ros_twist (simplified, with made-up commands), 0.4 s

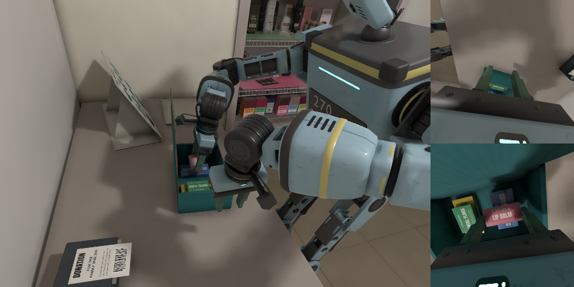R 512 -93 926, 20 -4 -98, -11 -99 2, 78. L 504 195 1018, 0 -18 -98, 100 1 0, 40. Base. Camera 684 559 1459, -28 -78 -56, -95 29 7

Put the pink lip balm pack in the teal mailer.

right_twist: {linear: {x: 0.000, y: -0.001, z: -0.051}, angular: {x: 0.00, y: 0.00, z: 0.00}}
right_gripper: {position: 0.094}
left_twist: {linear: {x: 0.000, y: 0.000, z: 0.000}, angular: {x: 0.00, y: 0.00, z: 0.00}}
left_gripper: {position: 0.040}
cmd_vel: {linear: {x: 0.000, y: 0.000}, angular: {z: 0.000}}
